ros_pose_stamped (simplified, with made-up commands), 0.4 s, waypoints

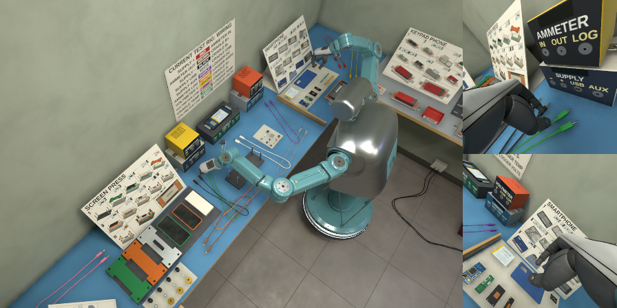R 469 -309 221, 0 4 -100, 100 -7 0, 11, tips 15 29 124, 15 65 125, 6 44 75. L 706 504 53, 22 -17 -96, -61 -79 0, 6, tips 15 -32 124, 16 -61 125, 6 -44 74. Base. Camera 186 1122 1474, 27 -46 -85, -86 -50 -1
right_pose: {position: {x: 0.4693, y: -0.3091, z: 0.2206}, orientation: {x: -0.731, y: -0.682, z: -0.013, w: 0.014}}
right_gripper: {position: 0.0108}
right_thumb: {thumb_x: 0.0152, thumb_y: 0.0285, thumb_z: 0.1240}
right_index: {index_x: 0.0153, index_y: 0.0648, index_z: 0.1253}
right_middle: {middle_x: 0.0062, middle_y: 0.0438, middle_z: 0.0746}
left_pose: {position: {x: 0.7055, y: 0.5044, z: 0.0534}, orientation: {x: 0.937, y: -0.321, z: 0.131, w: 0.045}}
left_gripper: {position: 0.0057}
left_thumb: {thumb_x: 0.0150, thumb_y: -0.0316, thumb_z: 0.1242}
left_index: {index_x: 0.0155, index_y: -0.0608, index_z: 0.1251}
left_middle: {middle_x: 0.0063, middle_y: -0.0438, middle_z: 0.0743}
base: {forward: 0.0000, left: 0.0000, turn_left: 0.000}

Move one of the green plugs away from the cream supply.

right_gripper: {position: 0.0114}
right_thumb: {thumb_x: 0.0148, thumb_y: 0.0277, thumb_z: 0.1242}
right_index: {index_x: 0.0144, index_y: 0.0651, index_z: 0.1256}
right_middle: {middle_x: 0.0062, middle_y: 0.0437, middle_z: 0.0746}
left_pose: {position: {x: 0.7258, y: 0.4473, z: 0.0310}, orientation: {x: 0.937, y: -0.350, z: 0.020, w: 0.011}}
left_gripper: {position: 0.0082}
left_thumb: {thumb_x: 0.0149, thumb_y: -0.0300, thumb_z: 0.1249}
left_index: {index_x: 0.0150, index_y: -0.0633, index_z: 0.1256}
left_middle: {middle_x: 0.0062, middle_y: -0.0437, middle_z: 0.0748}
